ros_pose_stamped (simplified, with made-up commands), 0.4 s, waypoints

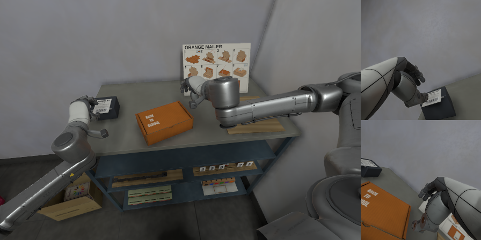R 616 -227 1031, 43 4 -90, 90 7 43, 64, tips 12 11 134, 25 91 135, 7 91 135, -11 91 131. L 722 152 991, 77 -17 -62, -64 -9 -77, 28, tips 15 -29 134, 25 -73 135, 7 -73 136, -11 -73 131. Base. Head -19 44. Camera 133 -28 1402, 68 -23 -69, -32 -95 0
right_pose: {position: {x: 0.6164, y: -0.2274, z: 1.0310}, orientation: {x: 0.660, y: 0.718, z: 0.164, w: 0.147}}
right_gripper: {position: 0.0636}
right_thumb: {thumb_x: 0.0121, thumb_y: 0.0110, thumb_z: 0.1336}
right_index: {index_x: 0.0248, index_y: 0.0910, index_z: 0.1352}
right_middle: {middle_x: 0.0067, middle_y: 0.0906, middle_z: 0.1350}
right_ring: {ring_x: -0.0113, ring_y: 0.0913, ring_z: 0.1311}
left_pose: {position: {x: 0.7217, y: 0.1523, z: 0.9909}, orientation: {x: -0.640, y: 0.631, z: -0.370, w: 0.234}}
left_gripper: {position: 0.0278}
left_thumb: {thumb_x: 0.0150, thumb_y: -0.0286, thumb_z: 0.1340}
left_index: {index_x: 0.0249, index_y: -0.0726, index_z: 0.1354}
left_middle: {middle_x: 0.0067, middle_y: -0.0727, middle_z: 0.1355}
left_ring: {ring_x: -0.0115, ring_y: -0.0729, ring_z: 0.1310}
base: {forward: 0.0000, left: 0.0000, turn_left: 0.000}
head: {pan: -0.330, tilt: 0.759}

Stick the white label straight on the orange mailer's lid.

right_pose: {position: {x: 0.6165, y: -0.2271, z: 1.0312}, orientation: {x: 0.660, y: 0.718, z: 0.164, w: 0.147}}
right_gripper: {position: 0.0632}
right_thumb: {thumb_x: 0.0123, thumb_y: 0.0111, thumb_z: 0.1337}
right_index: {index_x: 0.0248, index_y: 0.0912, index_z: 0.1352}
right_middle: {middle_x: 0.0067, middle_y: 0.0907, middle_z: 0.1349}
right_ring: {ring_x: -0.0113, ring_y: 0.0915, ring_z: 0.1311}
left_pose: {position: {x: 0.7485, y: 0.1676, z: 0.9922}, orientation: {x: -0.562, y: 0.650, z: -0.388, w: 0.333}}
left_gripper: {position: 0.0280}
left_thumb: {thumb_x: 0.0148, thumb_y: -0.0284, thumb_z: 0.1340}
left_index: {index_x: 0.0251, index_y: -0.0725, index_z: 0.1355}
left_ring: {ring_x: -0.0115, ring_y: -0.0730, ring_z: 0.1310}
base: {forward: 0.0000, left: -0.0001, turn_left: 0.000}
head: {pan: -0.328, tilt: 0.759}
